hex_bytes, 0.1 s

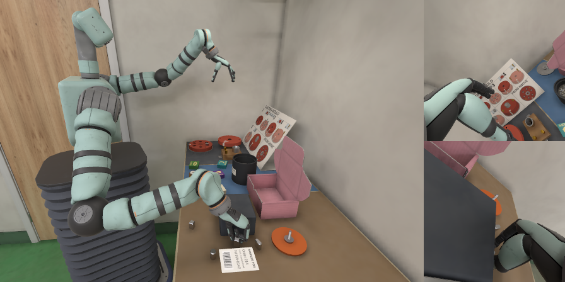R 78 484 443, 0 100 0, 93 0 -37, 4, tips 13 27 105, 13 50 106, 6 37 62. L 55 67 992, 0 100 0, -99 0 -16, 81, tips 13 10 103, 18 -89 104, 3 -90 105. Base. Camera 509, 0 36 93, 100 0 0

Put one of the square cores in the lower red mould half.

800800800800800800FFF8008008008008008008008017F4800800800800800800000800800800800800800800800800800800800
